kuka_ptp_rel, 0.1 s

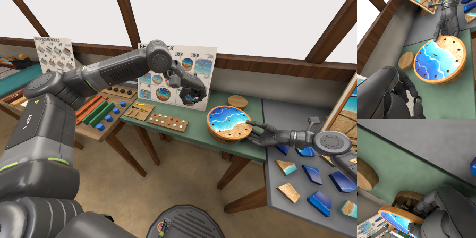R joints 57 51 -55 98 -66 46 -57, 547 -97 840, 25 95 18, 5 18 -98, 6, tips 15 37 124, 20 57 124, 4 58 125, -12 58 121, -27 58 109. L joints 104 50 -83 106 93 -62 4, 520 133 918, 0 0 -100, -61 79 0, 4, tips 18 -32 107, 18 -59 109, 6 -44 67, -10 -41 59, -22 -40 54. Torso joints 175. Base. Camera 160 32 1252, 59 29 -75, 37 -93 -7

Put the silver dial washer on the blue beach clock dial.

R: PTP_REL {A1 1.10, A2 0.18, A3 -0.93, A4 0.33, A5 -1.38, A6 0.39, A7 1.74}
R: GRIP(0.0)
L: GRIP(0.1)
